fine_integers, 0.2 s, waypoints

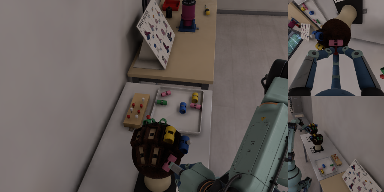R 497 58 239, -5 -82 -57, 100 1 -9, 7, tips 0 -12 145, 10 6 145, -10 6 145. Base. Camera 738 389 867, -31 -69 -65, -89 46 -5
49739,5825,23920,16197,17136,-9398,717,0,-1179,14528,1019,555,14543,-985,566,14528,0,0,0

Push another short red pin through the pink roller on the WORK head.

49741,5133,23617,16099,17013,-9500,603,0,612,13439,-1154,-764,12942,1115,-710,12939,-1,-2,0
